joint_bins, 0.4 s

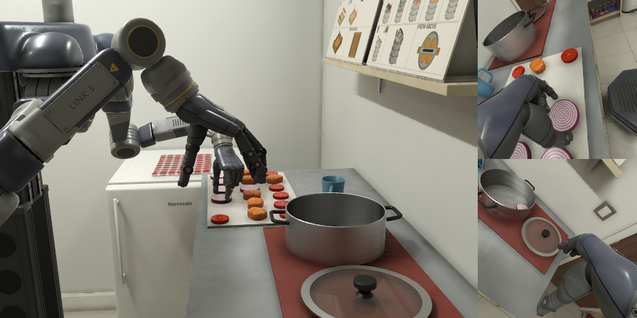R joints 94 76 -54 123 88 -92 14, 358 -332 272, 0 0 -100, 99 17 0, 96, tips 15 -12 123, 21 106 124, 4 106 125, -13 107 122, -28 104 102. L joints 90 47 -81 94 85 -91 -61, 360 303 34, -15 -7 -99, -43 91 0, 42, tips 15 -8 124, 15 -86 125, 6 -43 74, -10 -41 66, -21 -39 60. Torso joints 654. Base. Camera 358 -1072 490, 4 97 -25, 100 -5 -2

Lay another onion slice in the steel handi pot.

128 128 128 128 128 128 128 255 128 128 128 128 128 128 128 128 128 128 128 128 128 128 128 129 128 123 124 128 132 124 66 128 125 128 129 132 128 128 128 127 128 128 128 128 128 128 128 128 128 128
